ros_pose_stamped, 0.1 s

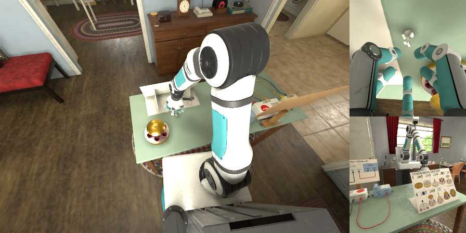R 514 123 121, 15 5 -99, -57 82 -5, 45, tips 0 -31 147, 29 -9 147, 18 25 147, -18 25 147, -29 -10 147. Base. Camera 10 180 837, 52 -6 -85, -12 -99 0
pose: {position: {x: 0.5139, y: 0.1228, z: 0.1206}, orientation: {x: -0.297, y: 0.951, z: 0.000, w: 0.081}}
gripper: {position: 0.0455}
thumb: {thumb_x: 0.0000, thumb_y: -0.0308, thumb_z: 0.1469}
index: {index_x: 0.0289, index_y: -0.0093, index_z: 0.1467}
middle: {middle_x: 0.0181, middle_y: 0.0247, middle_z: 0.1469}
ring: {ring_x: -0.0183, ring_y: 0.0249, ring_z: 0.1468}
little: {little_x: -0.0293, little_y: -0.0096, little_z: 0.1467}
base: {forward: 0.0000, left: 0.0000, turn_left: 0.000}

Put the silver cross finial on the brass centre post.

pose: {position: {x: 0.5254, y: 0.1071, z: 0.0992}, orientation: {x: -0.315, y: 0.949, z: -0.001, w: 0.017}}
gripper: {position: 0.0449}
index: {index_x: 0.0292, index_y: -0.0093, index_z: 0.1468}
middle: {middle_x: 0.0181, middle_y: 0.0246, middle_z: 0.1469}
ring: {ring_x: -0.0183, ring_y: 0.0247, ring_z: 0.1469}
little: {little_x: -0.0298, little_y: -0.0094, little_z: 0.1465}
base: {forward: 0.0000, left: 0.0001, turn_left: 0.000}
